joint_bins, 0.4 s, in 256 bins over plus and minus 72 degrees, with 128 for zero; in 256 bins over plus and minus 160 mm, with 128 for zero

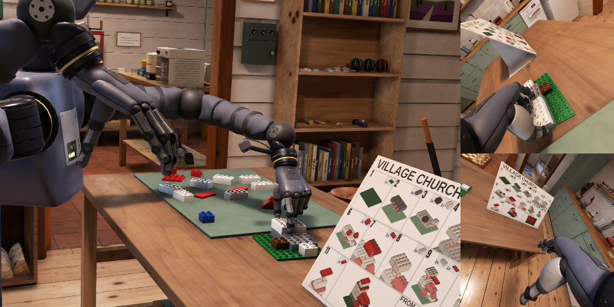R joints 101 105 -56 112 -81 95 -170, 330 -501 1109, 0 0 -100, 100 0 0, 96, tips 15 -12 123, 21 106 124, 4 106 125, -13 107 122, -28 104 102. L joints 88 37 -97 78 114 -52 -37, 602 117 845, -4 0 -100, -35 94 1, 38, tips 15 -12 124, 15 -84 125, 7 -45 62, -10 -43 56, -22 -42 51. Torso joints 595. Base. Camera 485 -1348 1295, -1 98 -19, 100 2 5

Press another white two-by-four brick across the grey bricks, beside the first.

128 128 128 128 128 128 128 255 128 128 128 128 128 128 128 128 128 128 128 128 128 128 128 128 127 125 128 127 131 128 58 130 117 121 130 139 121 128 128 129 128 128 128 128 128 128 128 128 128 128
